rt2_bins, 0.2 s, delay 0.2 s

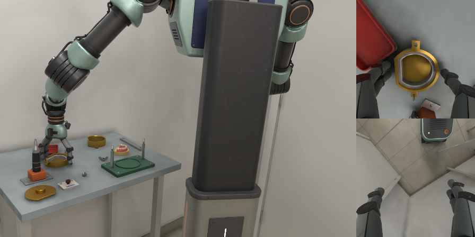R 538 -319 1103, 0 0 -100, 0 100 0, 126, tips 0 -75 146, 12 74 147, -12 74 147. L 325 535 873, 0 0 -100, -50 -87 0, 103, tips 0 61 146, 12 -59 147, -12 -59 147. Base. Camera -886 323 1380, 94 -21 -26, -20 -98 8

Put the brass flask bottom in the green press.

0 128 128 128 128 128 128 0 128 128 128 128 128 128 128 128 128 128 128 128 128 128 128 94 128 121 128 128 134 128 128 135 128 128 128 128
